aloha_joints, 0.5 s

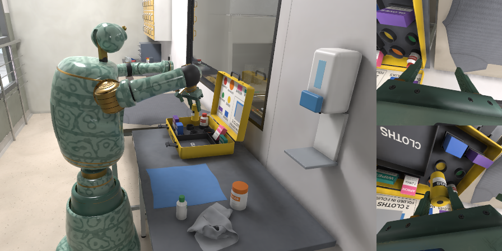R joints 117 15 -106 93 -113 77 -148, 554 -3 185, 32 14 -94, -44 90 -1, 41. L joints 88 53 -73 109 99 -96 68, 566 242 173, 41 -10 -91, 25 97 1, 83. Torso joints 275. Base. Camera -51 -1287 663, 37 85 -38, 92 -39 3
[1.544, 0.930, -1.279, 1.895, 1.722, -1.674, 1.194, 0.75, 2.037, 0.269, -1.856, 1.626, -1.972, 1.341, -2.588, 0.37, 0.275, 0.000, 0.000, 0.000]

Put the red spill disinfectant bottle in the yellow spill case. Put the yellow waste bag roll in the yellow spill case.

[1.539, 1.030, -1.249, 1.942, 1.769, -1.659, 1.110, 0.78, 1.980, 0.191, -1.870, 1.530, -1.987, 1.299, -2.602, 0.32, 0.275, 0.000, 0.000, 0.000]
